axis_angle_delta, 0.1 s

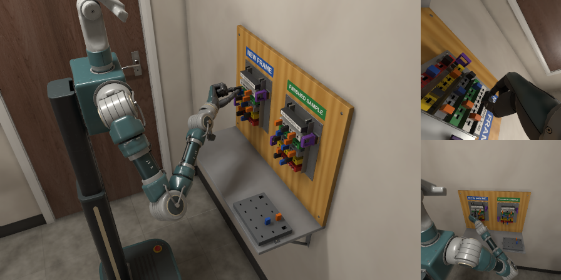R 522 -16 1219, 97 7 22, -7 100 0, 0, tips 15 36 124, 16 56 125, 6 45 63, -11 42 56, -22 41 51. Base. Camera 10 -1183 1974, 26 74 -62, 94 -35 -3

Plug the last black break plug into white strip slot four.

position: 0.5 0.0 0.0; rotation: 0.03 -0.87 -0.50 2.0; thumb: 0.3 1.7 -0.6; index: 0.3 -1.6 -0.7; middle: 0.0 0.0 0.0; ring: 0.0 0.0 0.0; little: 0.1 -0.1 0.1
base: 0.0 0.0 0.0
